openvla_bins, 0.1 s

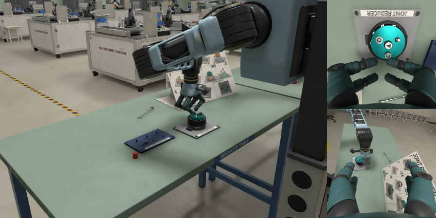R 260 -321 1287, -75 66 -8, -51 -50 70, 112, tips 19 -66 131, 19 66 131, -19 66 131, -19 -66 131. L 112 15 1231, 1 93 37, -73 26 -64, 14, tips 19 16 110, 19 -14 109, -19 -14 109, -19 14 109. Base. Camera 525, -1 -93 -37

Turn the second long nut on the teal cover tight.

128 128 128 128 128 128 255 128 128 128 128 128 128 128 128 128 128 128 128 125 129 124 128 128 128 26 128 128 128 128 128 128 128 128 128 128 128 128 128 128 128
